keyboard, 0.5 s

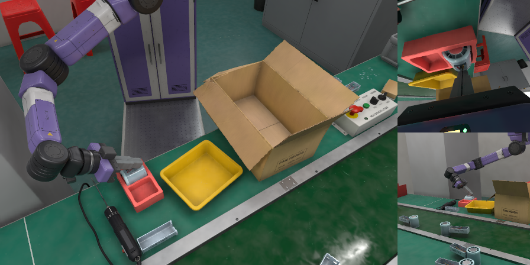R -185 720 507, 64 64 43, -56 0 83, 0. Camera 802, 0 75 66, 100 0 0

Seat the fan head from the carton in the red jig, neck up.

> a4 r14 s2 x1
